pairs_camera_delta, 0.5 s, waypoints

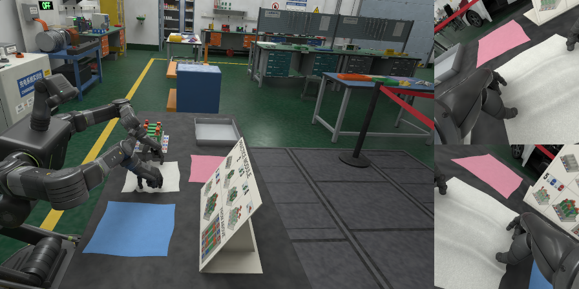R -282 176 1189, -11 81 58, 99 1 17, 41, tips 14 8 125, 15 85 125, 6 43 74, -10 40 66, -22 39 60. L -312 88 1365, -5 96 27, -99 -1 -17, 41, tips 15 -9 124, 15 -85 125, 6 -43 74, -9 -40 66, -21 -39 60. Base. Camera 1513, 8 -90 -44

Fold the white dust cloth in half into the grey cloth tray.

R: position x=+0 y=+4 z=+2 rotation rx=-0.1 ry=-0.3 rz=+0.5 grip=-29 thumb thumb_x=+2 thumb_y=+24 thumb_z=-3 index index_x=+3 index_y=-24 index_z=-3 middle middle_x=+0 middle_y=+0 middle_z=-3 ring ring_x=+0 ring_y=+0 ring_z=-3 little little_x=+1 little_y=+0 little_z=-3 | L: position x=+0 y=+5 z=+2 rotation rx=+0.3 ry=-0.2 rz=+0.6 grip=-29 thumb thumb_x=+1 thumb_y=-23 thumb_z=-3 index index_x=+2 index_y=+24 index_z=-3 middle middle_x=+0 middle_y=+0 middle_z=-3 ring ring_x=+0 ring_y=+0 ring_z=-2 little little_x=+1 little_y=+0 little_z=-3 | base forward=+0 left=+0 turn_left=+0.0
